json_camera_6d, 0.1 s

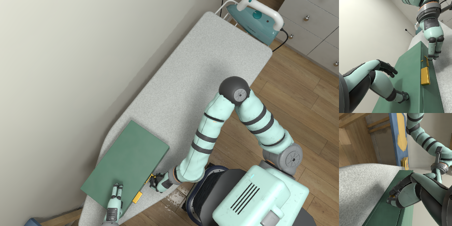R -52 252 961, -46 -11 88, -57 80 -19, 7, tips 13 27 105, 18 45 106, 3 48 106. L -177 296 894, 1 -16 99, 1 99 16, 53, tips 13 -7 105, 18 -73 105, 4 -73 105. Base. Camera 1921, -1 -25 -97
{"right": {"position": [-0.052, 0.252, 0.961], "rotation": [0.683, 0.587, 0.435, -0.565, 0.802, -0.194], "gripper": 0.007, "thumb": [0.013, 0.027, 0.105], "index": [0.018, 0.045, 0.106], "middle": [0.003, 0.048, 0.106]}, "left": {"position": [-0.177, 0.296, 0.894], "rotation": [1.000, -0.005, -0.010, 0.006, 0.986, 0.165], "gripper": 0.053, "thumb": [0.013, -0.007, 0.105], "index": [0.018, -0.073, 0.105], "middle": [0.004, -0.073, 0.105]}, "base": [0.000, 0.000, 0.000]}

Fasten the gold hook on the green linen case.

{"right": {"position": [-0.052, 0.252, 0.961], "rotation": [0.683, 0.587, 0.434, -0.565, 0.802, -0.194], "gripper": 0.000, "thumb": [0.013, 0.036, 0.102], "index": [0.017, 0.042, 0.104], "middle": [0.003, 0.047, 0.104]}, "left": {"position": [-0.177, 0.296, 0.898], "rotation": [1.000, -0.004, -0.011, 0.006, 0.985, 0.171], "gripper": 0.059, "thumb": [0.011, -0.001, 0.105], "index": [0.018, -0.073, 0.105], "middle": [0.004, -0.073, 0.105]}, "base": [0.000, 0.000, 0.000]}
